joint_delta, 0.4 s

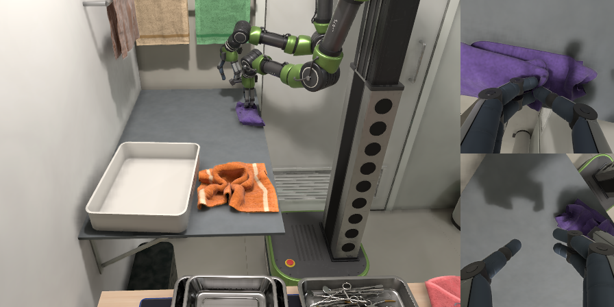R joints 9 -13 115 -21 -68 -148, 428 -313 125, 0 0 -100, -77 64 0, 44, tips 0 -31 146, 12 30 147, -12 30 147. L joints -54 8 80 21 -53 147, 349 -200 49, 0 0 -100, 17 -98 0, 0, tips 0 4 140, 12 -7 144, -12 -8 145. Torso joints 845. Base. Camera 465 1296 781, -2 -83 -56, -100 3 -1

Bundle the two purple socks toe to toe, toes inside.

R500500500500500500501t500500500i500500500m500500500 L506490535506476498543t500526506i500479502m500480502 B500500500
